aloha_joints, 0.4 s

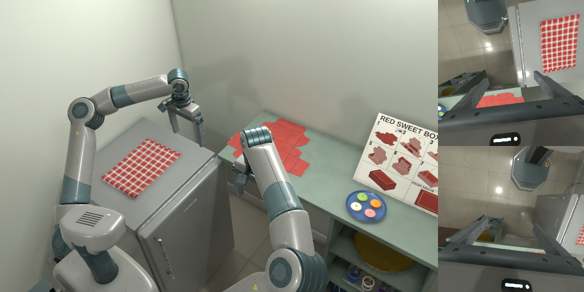R joints 152 36 -118 98 -42 97 -127, 474 -218 366, 0 0 -100, 0 100 0, 128. L joints 131 31 -113 79 124 -97 44, 629 223 288, 0 0 -100, 0 100 0, 128. Torso joints 629. Base. Camera -99 -642 1316, 51 50 -70, 63 -77 -9
[2.289, 0.536, -1.965, 1.383, 2.161, -1.697, 0.763, 1.00, 2.655, 0.629, -2.067, 1.719, -0.727, 1.698, -2.219, 1.00, 0.629, 0.000, 0.000, 0.000]

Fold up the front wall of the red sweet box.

[2.291, 0.537, -1.965, 1.385, 2.161, -1.698, 0.764, 1.00, 2.657, 0.630, -2.066, 1.721, -0.726, 1.699, -2.218, 1.00, 0.629, 0.102, -0.049, 0.021]
